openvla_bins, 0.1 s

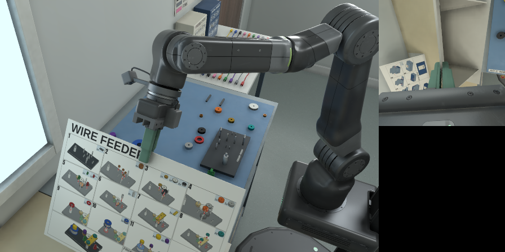R -90 62 676, -28 94 21, 33 -11 94, 3. Base. Camera 1688, 7 -76 -64

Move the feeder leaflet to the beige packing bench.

126 140 125 128 125 126 1 128 128 128
